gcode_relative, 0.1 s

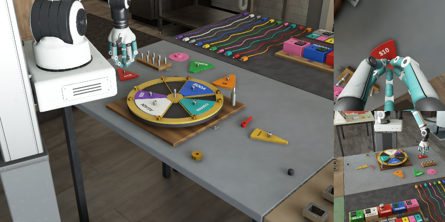R 371 457 54, -1 0 -100, -19 98 0, 19, tips 0 -17 147, 17 -5 147, 10 15 147, -10 14 147, -16 -6 146. Base. Camera -122 -1047 725, 36 79 -50, 91 -42 -2

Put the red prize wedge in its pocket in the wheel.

G91 G1 X0.0 Y0.0 Z0.0 A0.0 B0.0 C0.0 S18.8
